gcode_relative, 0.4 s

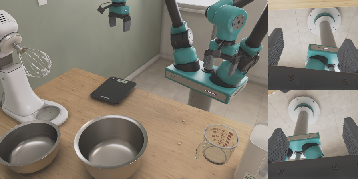R 549 -260 301, 0 0 -100, 0 -100 0, 94. L 504 272 244, 0 0 -100, 0 -100 0, 94. Camera 1290 572 641, -60 -58 -55, -70 71 0

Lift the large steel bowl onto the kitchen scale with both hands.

T1 G91 G1 X9.1 Y7.3 Z-2.0 A0.7 B-0.7 C-1.0 S87.8
T2 G91 G1 X10.5 Y0.8 Z-1.1 A-0.4 B-1.1 C0.5 S87.6
